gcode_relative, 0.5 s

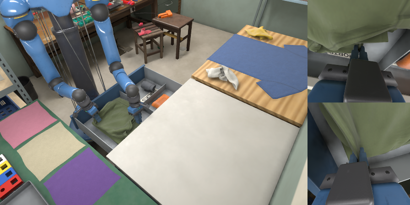R 470 -44 62, 13 23 -96, 93 31 20, 9. L 610 176 55, 23 -2 -97, -32 94 -9, 8. Base. Camera 1362 -109 1047, -61 32 -72, 50 87 -3

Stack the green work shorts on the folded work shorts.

T1 G91 G1 X0.0 Y0.0 Z0.0 A0.0 B0.0 C0.0 S4.4
T2 G91 G1 X-4.1 Y12.2 Z-0.9 A0.0 B0.0 C0.0 S29.9
